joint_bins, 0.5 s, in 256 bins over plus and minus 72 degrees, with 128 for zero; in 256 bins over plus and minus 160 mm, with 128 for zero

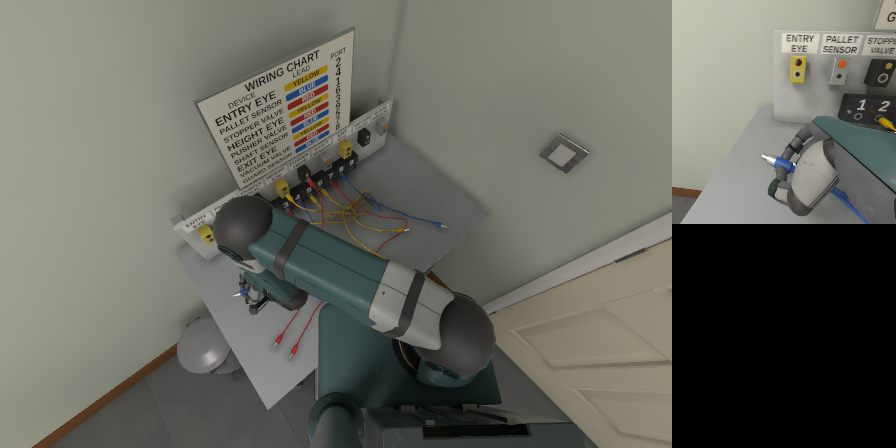R joints -64 73 117 -63 52, 245 455 49, -24 58 -78, 91 41 2, 3, tips 18 33 106, 18 58 108, 7 44 63. Torso joints 859. Camera 5 172 941, 47 -1 -88, -2 -100 0

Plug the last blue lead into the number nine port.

147 101 159 133 137 0 129 133 126 129 124 125 128 128 128 128
